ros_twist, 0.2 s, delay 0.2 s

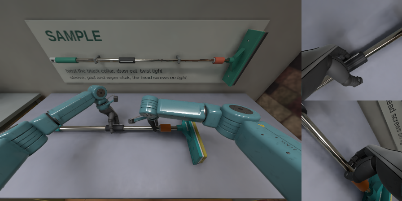R 485 -23 55, -24 -22 -95, 97 -2 -24, 20, tips 15 31 124, 21 68 125, 4 65 126. L 478 201 43, -76 -20 -62, -63 3 77, 54, tips 15 -12 125, 21 -78 126, 4 -84 124. Base. Head 0 41. Camera 166 0 531, 75 0 -66, 0 -100 0

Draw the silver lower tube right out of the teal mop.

right_twist: {linear: {x: -0.001, y: 0.000, z: -0.002}, angular: {x: 0.00, y: 0.00, z: 0.00}}
right_gripper: {position: 0.000}
right_thumb: {thumb_x: 0.015, thumb_y: 0.065, thumb_z: -0.066}
right_index: {index_x: -0.002, index_y: -0.049, index_z: -0.033}
right_middle: {middle_x: 0.002, middle_y: -0.035, middle_z: -0.016}
left_twist: {linear: {x: 0.052, y: 0.044, z: 0.085}, angular: {x: 0.01, y: -0.63, z: 0.01}}
left_gripper: {position: 0.060}
left_thumb: {thumb_x: 0.000, thumb_y: 0.000, thumb_z: 0.000}
left_index: {index_x: 0.000, index_y: -0.005, index_z: -0.003}
left_middle: {middle_x: 0.001, middle_y: 0.044, middle_z: 0.008}
cmd_vel: {linear: {x: 0.000, y: 0.000}, angular: {z: 0.00}}
head: {pan: 0.00, tilt: 0.00}
